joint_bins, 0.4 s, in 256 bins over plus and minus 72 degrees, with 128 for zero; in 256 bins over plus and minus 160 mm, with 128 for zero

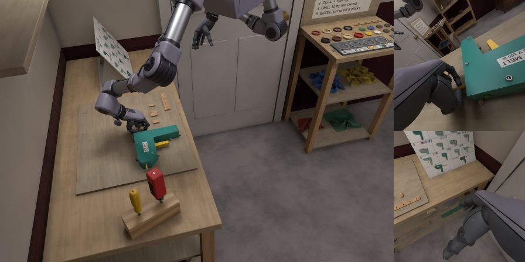R joints -29 1 136 -157 91 -165, 222 -64 1049, -37 43 -82, 92 6 -39, 96, tips 15 -12 123, 26 105 124, 5 106 125, -16 106 122, -40 102 103. L joints -26 53 85 88 -81 -126, 163 502 884, -1 1 -100, 35 94 1, 0, tips 15 -40 107, 22 -61 109, 5 -44 66, -12 -41 59, -27 -39 53. Torso joints 730. Base. Camera -706 1142 1846, 47 -57 -68, -79 -61 -4

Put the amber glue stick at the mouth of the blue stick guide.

128 128 128 128 128 128 255 128 128 128 128 128 128 128 128 128 128 128 128 128 128 128 127 129 127 129 129 127 0 128 128 128 128 128 128 128 128 128 128 128 128 128 128 128 128 128 128 128
